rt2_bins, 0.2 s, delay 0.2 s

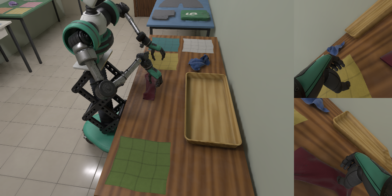R 407 -57 846, -17 0 -99, 99 1 -17, 30, tips 15 24 124, 21 69 125, 4 69 125, -13 70 122, -28 72 109. L 399 254 856, 17 1 -99, -99 0 -17, 49, tips 15 -15 124, 21 -78 125, 4 -79 125, -13 -79 122, -27 -81 110. Base. Camera 566 -1150 1680, -14 74 -66, 99 16 -3

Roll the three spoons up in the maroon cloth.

0 128 128 127 128 130 128 176 128 128 128 128 128 128 128 128 128 128 128 128 128 128 128 128 128 128 128 128 128 123 128 128 128 128 128 128 128 128 128 128 128 128 128 128 128 128 128 128
